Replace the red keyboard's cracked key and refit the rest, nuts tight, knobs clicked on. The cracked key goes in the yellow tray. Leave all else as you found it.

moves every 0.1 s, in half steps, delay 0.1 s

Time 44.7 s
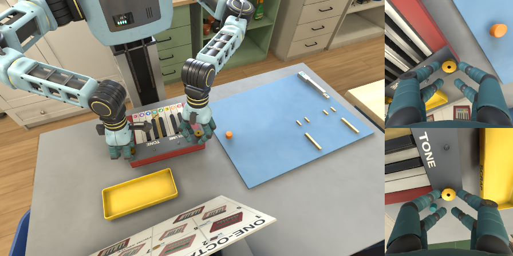C552 R441643339489599500499500400028t519478631i519523631m481514629r481486628e376570362 L496643351493599486591500458031t519524631i519477631m481481630r481519630e532587429

R513498521500654500500e502498500 L487498519500654502500
R515500519500654500500m500503501r500497501 L491498522498654502500
R519498515500654500500 L497500524498654500500m500499500
R520498511500654500500 L503500524498654500500
R522498505500654500500m500501500 L507498522500654500500
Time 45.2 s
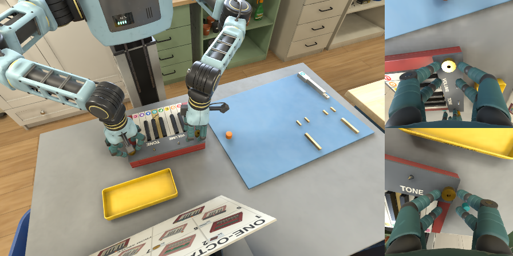C552 R443643343495599510410500457028t519478631i519523631m481522631r481478631e376570362 L494643354483599500503501400029t519523631i519477631m481478631r481522631e529586427

R520500501502654500500 L509498520500654500500
R520500495500654500500e494494502 L513498517500654500500
R518498491500654500500e500492500 L517498515500654500500
R517498487500654500500e496488502 L520498511500654500500
R513498485500654500500e502490500 L522498507500654500500
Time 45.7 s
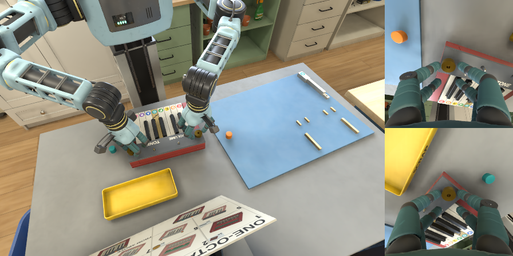C552 R448643342507599509422500563028t519478631i519523631m481523631r481478631e374569362 L496643358492599515411500454029t519523631i519477631m481477631r481522631e524584423

R507498482500654500500 L520500501500654500500
R503498482500652500500 L520500497500654500500
R497498480500654500500 L518500493500654500500
R495500482500654500500 L516500491500654500500
R489502485500654500500e512490499 L513500487500654500500
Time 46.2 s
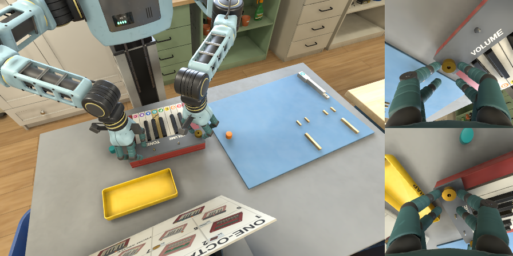C552 R449643338511599498521500598028t519478631i519523631m481523631r481478631e374567363 L501643358510599513420500559029t519523631i519477631m481477631r481522631e523581422

R487502487498646500500e514488499 L509500486500646500500
R490500492498604500500 L505500488500604500500
R494498498 L502500496500556500500
R498498502500520500500
hold
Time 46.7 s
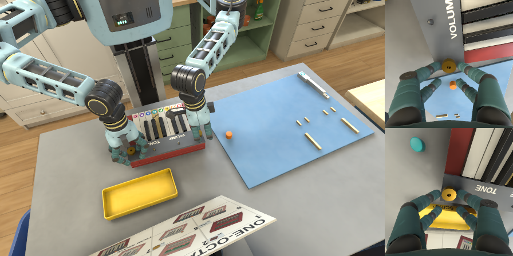C552 R447644335505599490589500545028t519478631i519522631m481523631r481478631e375565363 L503644355517599501495500600029t519523631i519477631m481477631r481522631e526580423

hold
hold
Rt499504500i500494499m500496500r500505500 Lt500495500i500505500m500505500r500496500
R502500502500498500500
R502500502500496500500m500496500r500505500 L502498502498498500500t500495500i500505500
R502500502500494500500t500504500i500501500m500496500r500505500 L502498502498494500500t500495500m500505500r500496500
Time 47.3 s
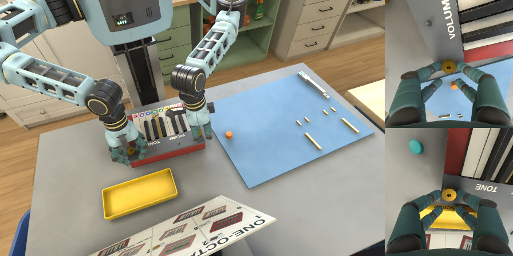C552 R447644335505599490590500543023t518481631i519520631m481520631r481481631e375565363 L502644355517599501497500600024t518520631i519480631m481480631r481520631e526580423

R502500502500494500500t500499500i500501500m500496500r500504500 L502498504500492500500t500500499i500500499r500496501
R502500504500484500500m500496500 L502500504500484500500t500500499m500504500
R508498508500444500500t500503499i500495499m500497499r500504499 L500500510500448500500t500495499i500507498m500504499r500496499
R511498513500400500500t500510497i500485495m500488495r500513495 L497500516500406500500t500488496i500518494m500513494r500488494
R513498519500366500500t500516494i500476490m500480490r500521489 L491498520500376500500t500482493i500526489m500521489r500479489
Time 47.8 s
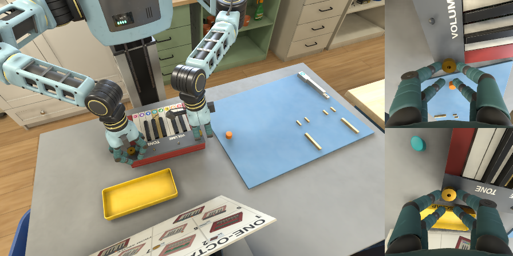C552 R448644335506599491584500553023t518481631i519520631m481515631r481486631e375566363 L503644355517599502486500599023t518519631i519481631m481486631r481515631e525580423

R511498520500352498500t500517493i500475488m500479489r500521488 L489498518500362500500m500518491r500482491
R507498522500346498500t500518493i500475488m500485492r500515492e498508500 L485498515500358500500t500482493i500526488m500513493r500487493
R503498524500346498500m500486493 L483498513498358500500
R497498524498346500500 L482498509500358500500
R493498524498346500500 L482498505500358500500
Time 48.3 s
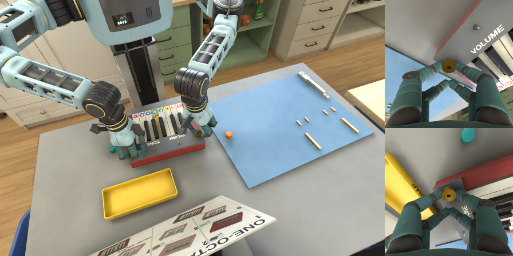C552 R450644339511599501498499600018t518483630i519517631m481507627r481496627e374568363 L500644358508599515411500546019t518517631i519482631m481495627r481506627e523582422

R487498521500346500500 L482498501500356500500
R485498517500346500500 L482498497500356500500
R481498513500346500500e510504498 L484498493500356500500
R480498509500346500500e512498499 L486498491500358500500
R478498503500346500500 L489498487498358500500
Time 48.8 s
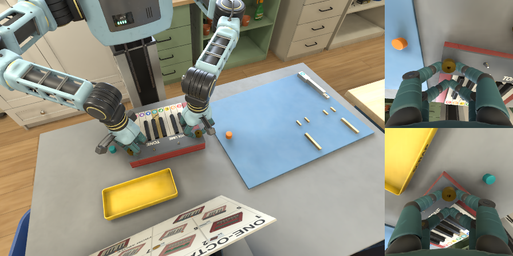C552 R447644343505599510409500542018t518483630i519517631m481507627r481496627e375570362 L496644358492599515415501447019t518517631i519482631m481495627r481506627e524584423

R478498499500346500500 L493498486498358500500
R480498495500346500500 L497498484500356500500
R480498491500346500500 L499498484500356500500
R485498485500346500500 L505498484500356500500
R489498483500346500500e510496498 L507498484498358500500
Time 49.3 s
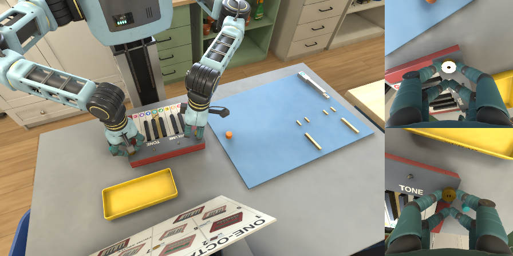C552 R443644343493599509422500437018t518483630i519517631m481507627r481496627e376570362 L494644354484599500502501400019t518517631i519482631m481495627r481506627e529586426

R493498482500346500500e506492500 L511498486498358500500e511512513
R497496480498346500500 L515498489500358500500e506510508
R503498480498346500500 L516498493500356502500
R507498480500346500500 L518496495500356502500
R513496483500346500500 L520498499500356500500
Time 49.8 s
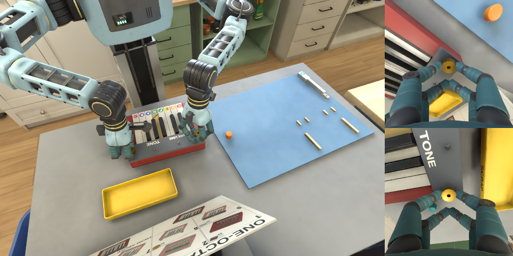C552 R441644338489599498522500402018t518483630i519517630m481507627r481496627e376569362 L496644350492599486587500450019t518517631i519482631m481495627r481506627e531587429

R515496487500356500500 L520498503500358500500
R512498493498396500500 L520498507500358500500
L518496511500364500500
R504498500500480500500 L512498511500402500500
hold
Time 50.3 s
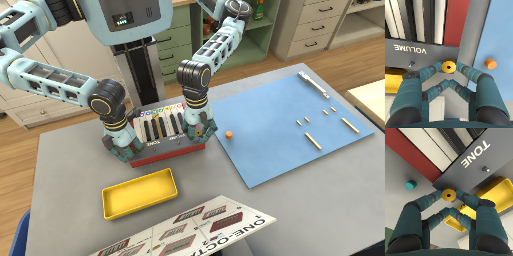C552 R443644335495599490590500456018t518483630i519517630m481507627r481496627e375570362 L500643350507599486587501549019t518517631i519482631m481495627r481506627e530588428

L502498504
L500498504500496498500
hold
hold
L500498502
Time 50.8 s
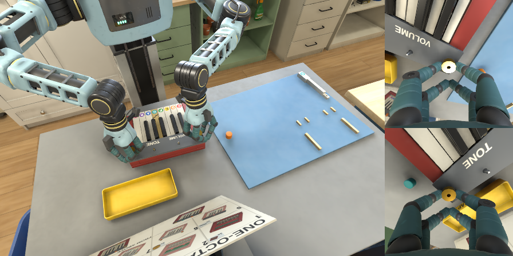C552 R443644335495599490591500458018t518483630i519517630m481507627r481496627e375570362 L501643351511599488574500568019t518517631i519482631m481495627r481506627e529588427

R500498502500504500500t500509497i500487495m500493497r500507496 L500498502500504500500t500491497i500514495m500506497r500494497
R500498504500510500500t500501500i500501500m500499500r500499500 L500498502500508502500t500499500i500499500m500499500r500499500
R496496506500540500500t500498500i500502500m500502500r500498500 L496496500500538502500t500502500i500498500m500498500r500502500
R492496510500584500500t500496500i500504500m500504500r500496500e510498498 L490496498500582500500t500504500i500496500m500496500r500504500
R489496516500624500500t500496500i500504500m500504500r500497500e512496499 L484496495500622500500t500504500i500496500m500496500r500505500
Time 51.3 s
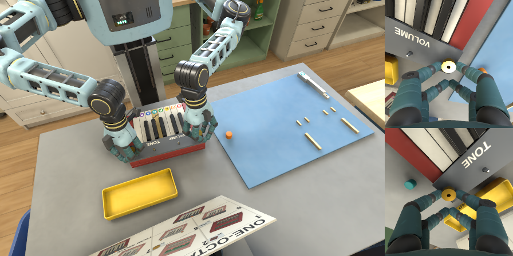C552 R443644335494599490588500452022t518481631i519519631m481508628r481494628e375570362 L501643351510599487578500563022t518518631i519480631m481493627r481507627e529588427

R489496520500644500500i500503500e512494499 L482496497500644500500i500497500m500497500
R491496524500652500500i500500499m500502500 L480496501500650500500t500501500i500499500m500493502r500507502
R495496524500654500500t500501500i500499500m500506501r500492501 L480496507498654500500m500491503r500508503
R499498524500654502500t500501500i500500501m500508502r500490502 L482498511498654500500m500490503r500509503
R503498524500654502500t500501500i500501501m500509503r500489503 L483498515500654502500t500501500r500507502
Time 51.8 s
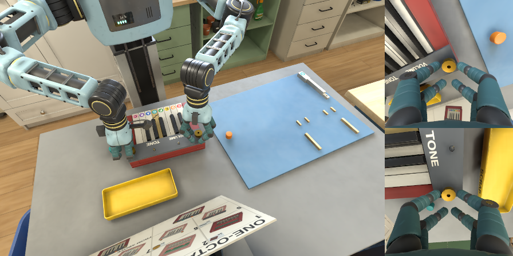C552 R441643339489599499509500400028t518478631i519522630m481512628r481490628e376569362 L497643350495599485596500471029t518522631i519477631m481486628r481515629e531587428

R509500522500654502500t500499500r500492502 L487498517500654500500m500495502r500505501
R513498519500654500500m500505502e500500500 L491498520500654500500m500497501
R517498515500654500500r500497501 L493498522500654500500
R520498511500654500500 L497498524500654500500
R522498507500654500500 L503498524500654500500m500499500
